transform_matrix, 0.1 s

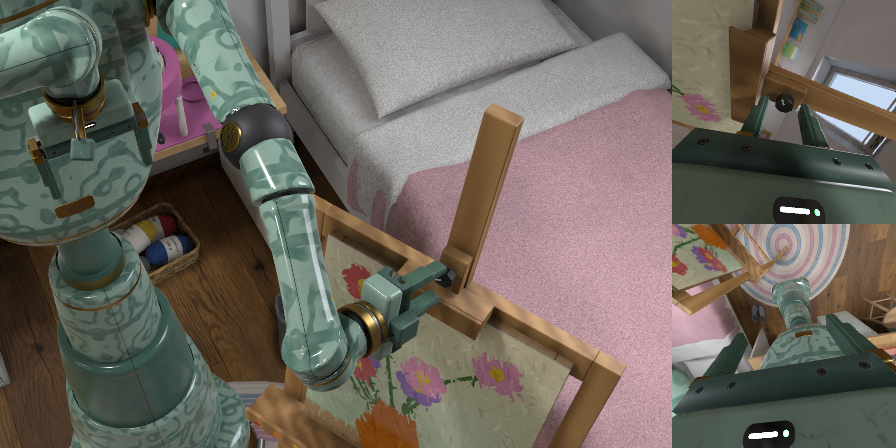R 283 38 1546, 0 0 -100, 0 -100 0, 110. L 551 383 1405, -23 94 -26, -21 21 96, 42. Camera 1055 -40 2407, -52 28 -80, 46 89 1
right matrix: 1.000 -0.001 -0.002 0.283 -0.001 -1.000 0.001 0.038 -0.002 -0.001 -1.000 1.546; gripper: 0.110
left matrix: -0.949 -0.212 -0.234 0.551 -0.277 0.207 0.938 0.383 -0.150 0.955 -0.255 1.405; gripper: 0.042

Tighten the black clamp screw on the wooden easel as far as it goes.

right matrix: 1.000 -0.001 -0.002 0.282 -0.001 -1.000 0.001 0.038 -0.002 -0.001 -1.000 1.546
left matrix: -0.948 -0.214 -0.237 0.548 -0.281 0.209 0.937 0.399 -0.151 0.954 -0.258 1.401
